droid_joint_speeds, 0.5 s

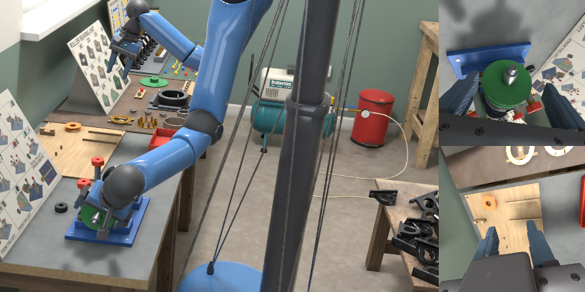R joints -10 14 112 0 -110 92, 535 -134 225, 27 5 -96, -95 -14 -28, 44. L joints 77 12 81 41 -114 -152, 290 524 99, 50 -49 -71, 86 22 46, 94. Torso joints 749. Base. Camera -223 1614 832, 19 -89 -41, -96 -25 9

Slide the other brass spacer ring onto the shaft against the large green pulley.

[0.00, 0.00, 0.00, 0.00, 0.00, 0.00, 0.53, -0.25, -0.30, 1.01, -0.01, -0.01, 1.71, 0.00, 0.000, 0.000, 0.000, 0.000]
